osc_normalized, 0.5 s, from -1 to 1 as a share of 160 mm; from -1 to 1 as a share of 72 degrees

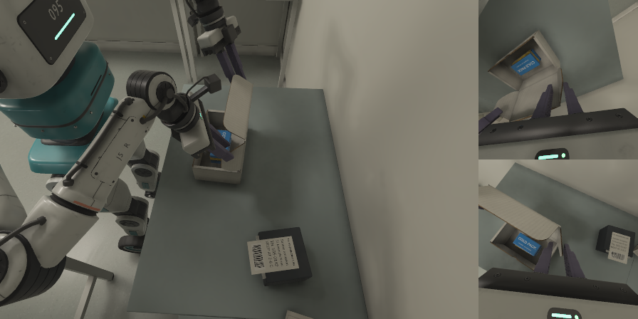R 495 -168 198, 41 17 -89, 31 -95 -4, 28. L 521 88 199, 37 -26 -89, 49 87 -5, 28. Base. Camera 537 -519 703, -1 54 -84, 100 3 0

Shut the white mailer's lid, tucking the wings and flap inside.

[-0.027, -0.313, 0.081, 0.092, -0.022, -0.215, 1.00, 0.032, 0.312, 0.083, -0.091, 0.000, 0.221, 1.00, 0.000, 0.000, 0.000]
